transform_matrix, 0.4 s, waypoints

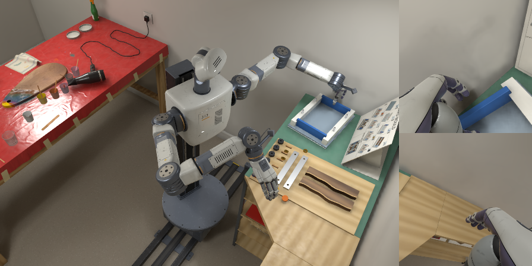R 551 -73 1160, 0 0 -100, 100 0 0, 96, tips 15 -12 123, 21 106 124, 4 106 125, -13 107 122, -28 104 102. L 303 813 945, 1 1 -100, 17 -99 -1, 63, tips 15 -8 125, 24 -86 126, 6 -86 125, -10 -41 63, -22 -40 57. Base. Camera 994 -742 2296, -53 41 -74, 61 80 1
right matrix: 0.000 1.000 0.000 0.551 1.000 0.000 -0.001 -0.073 -0.001 0.000 -1.000 1.160; gripper: 0.096; thumb: 0.015 -0.012 0.123; index: 0.021 0.106 0.124; middle: 0.004 0.106 0.125; ring: -0.013 0.107 0.122; little: -0.028 0.104 0.102
left matrix: 0.986 0.166 0.008 0.303 0.166 -0.986 0.008 0.813 0.009 -0.006 -1.000 0.945; gripper: 0.063; thumb: 0.015 -0.008 0.125; index: 0.024 -0.086 0.126; middle: 0.006 -0.086 0.125; ring: -0.010 -0.041 0.063; little: -0.022 -0.040 0.057
base: 0.000 0.000 0.000

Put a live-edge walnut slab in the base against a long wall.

right matrix: 0.000 1.000 0.000 0.551 1.000 0.000 0.000 -0.073 0.000 0.000 -1.000 1.160
left matrix: 0.981 0.193 0.006 0.362 0.193 -0.981 0.003 0.734 0.007 -0.002 -1.000 0.979; gripper: 0.064; thumb: 0.015 -0.007 0.124; ring: -0.010 -0.041 0.065; little: -0.022 -0.040 0.058
